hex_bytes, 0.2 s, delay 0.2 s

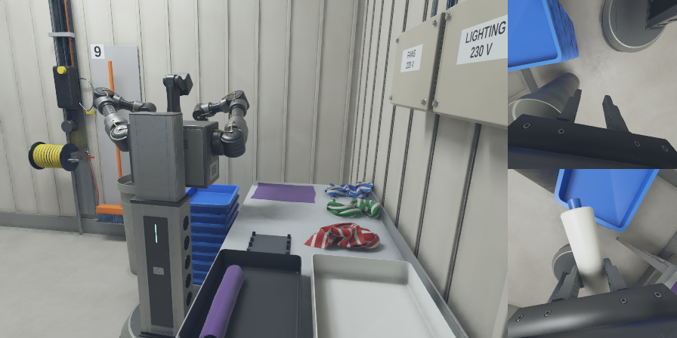R -293 430 1853, 0 100 0, 87 0 49, 42. L -580 430 1833, 0 100 0, -51 0 -86, 40. Base. Camera 558, 0 25 97, 100 -1 0

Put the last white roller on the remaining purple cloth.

800800800800800800AAC800800800800800800A31ACD800800
